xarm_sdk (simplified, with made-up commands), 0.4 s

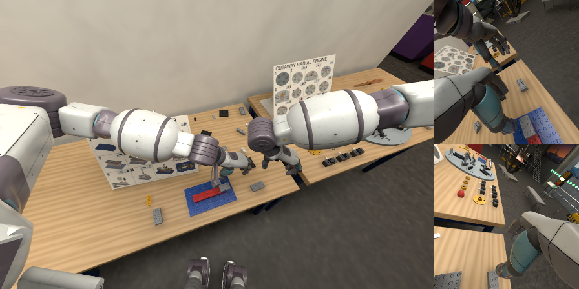R 475 -206 149, 0 -1 -100, -4 -100 1, 75, tips 22 10 153, 30 105 154, 6 106 154. L 434 -30 121, 0 1 -100, -48 88 1, 75, tips 21 -10 153, 30 -105 155, 6 -106 154. Base. Camera 150 9 735, 58 7 -82, 12 -99 0
right.set_servo_cartesian([475.1, -206.5, 149.0, 179.5, 0.2, -2.2])
right.set_gripper_position(536)
right.move_thumb(21.6, 10.2, 153.1)
right.move_index(30.0, 105.5, 154.3)
right.move_middle(5.8, 105.8, 154.1)
left.set_servo_cartesian([434.4, -29.5, 121.4, 179.6, -0.1, -151.1])
left.set_gripper_position(537)
left.move_thumb(21.2, -10.1, 153.2)
left.move_index(29.8, -105.5, 154.6)
left.move_middle(6.0, -105.9, 154.4)
base.move(0.0, 0.0, 0.0)

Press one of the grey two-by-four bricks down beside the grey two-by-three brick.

right.set_servo_cartesian([501.3, -283.2, 155.8, 179.3, 0.0, 15.1])
right.set_gripper_position(538)
right.move_thumb(21.7, 10.5, 153.0)
right.move_index(29.9, 105.4, 154.3)
right.move_middle(5.8, 105.2, 154.1)
left.set_servo_cartesian([433.8, -123.0, 92.8, 179.9, 0.1, -151.2])
left.set_gripper_position(534)
left.move_thumb(21.3, -10.5, 153.2)
left.move_index(29.9, -105.7, 154.6)
left.move_middle(6.0, -106.1, 154.5)
base.move(0.1, 0.0, 0.0)
